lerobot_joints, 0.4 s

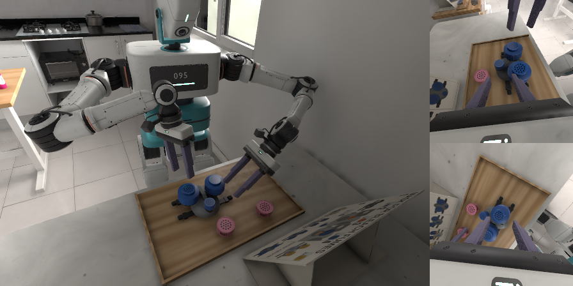R joints 81 28 -73 124 -102 99 152, 380 -52 162, 20 11 -97, -85 -48 -23, 65. L joints 71 61 -84 110 -71 47 -47, 441 104 100, 10 -71 -70, -99 -14 0, 60. Torso joints 291. Base. Camera 898 -150 673, -74 29 -60, 33 94 5
{"right_j1.pos": 81.1, "right_j2.pos": 28.4, "right_j3.pos": -73.2, "right_j4.pos": 123.7, "right_j5.pos": -101.8, "right_j6.pos": 98.8, "right_j7.pos": 152.4, "right_grip.pos": 51, "left_j1.pos": 70.8, "left_j2.pos": 60.8, "left_j3.pos": -84.2, "left_j4.pos": 110.2, "left_j5.pos": -70.6, "left_j6.pos": 46.7, "left_j7.pos": -47.1, "left_grip.pos": 47, "t1.pos": 291.0, "forward.pos": 0.0, "left.pos": 0.0, "turn_left.pos": 0.0}

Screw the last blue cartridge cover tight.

{"right_j1.pos": 80.8, "right_j2.pos": 33.5, "right_j3.pos": -71.1, "right_j4.pos": 134.9, "right_j5.pos": -106.4, "right_j6.pos": 97.0, "right_j7.pos": 157.5, "right_grip.pos": 51, "left_j1.pos": 70.8, "left_j2.pos": 60.8, "left_j3.pos": -84.3, "left_j4.pos": 110.3, "left_j5.pos": -70.7, "left_j6.pos": 46.7, "left_j7.pos": -46.9, "left_grip.pos": 47, "t1.pos": 291.0, "forward.pos": 0.1, "left.pos": 0.1, "turn_left.pos": 0.0}
